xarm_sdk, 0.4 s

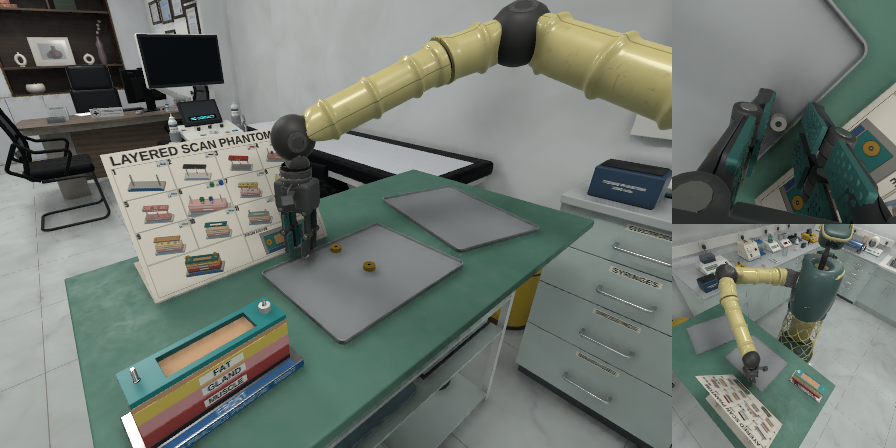R 832 -137 55, 1 0 -100, 99 14 1, 28. Camera 404 385 431, 48 -75 -44, -85 -53 -2
arm.set_servo_cartesian([831.7, -136.8, 54.6, 179.6, 0.2, 97.9])
arm.set_gripper_position(212)

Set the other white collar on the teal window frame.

arm.set_servo_cartesian([824.4, -139.4, 52.7, 179.7, 0.7, 123.2])
